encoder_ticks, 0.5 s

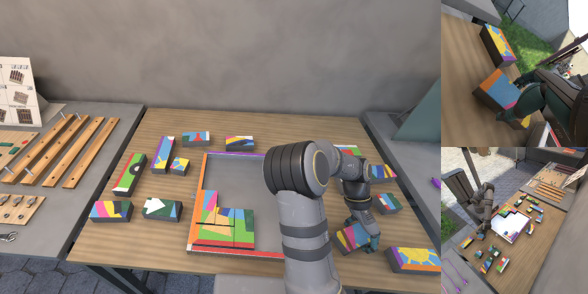R joints -25 45 -61 113 7 64 116, 304 -221 37, -1 0 -100, -91 -42 1, 64, tips 13 0 105, 18 78 106, 3 77 105. Torso joints 495. Base. Camera 21 164 669, 70 5 -71, 7 -100 0
1767,2558,1356,3331,2131,2775,3366,64,13,0,105,18,78,106,3,77,105,495,0,0,2048

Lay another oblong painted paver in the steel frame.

1773,2568,1366,3332,2139,2764,3367,38,15,38,98,18,52,102,3,61,103,495,0,0,2048
